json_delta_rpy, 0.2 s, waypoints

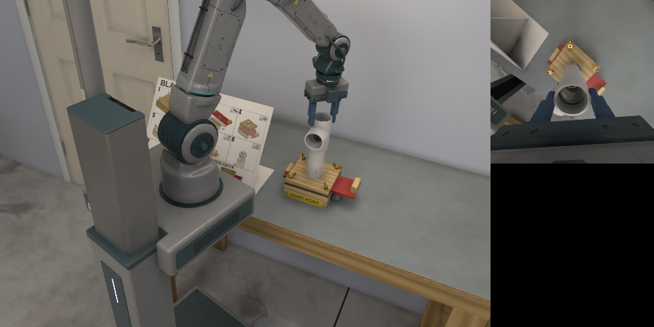R 461 -127 265, -1 0 -100, 86 -51 -1, 57. Base. Camera -551 -699 944, 61 52 -59, 66 -75 2

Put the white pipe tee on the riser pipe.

{"arm": {"position": {"x": 0.0, "y": 0.0, "z": -8.1}, "rotation": {"roll": 0.0, "pitch": -0.1, "yaw": 0.0}, "grip": 0.42}}
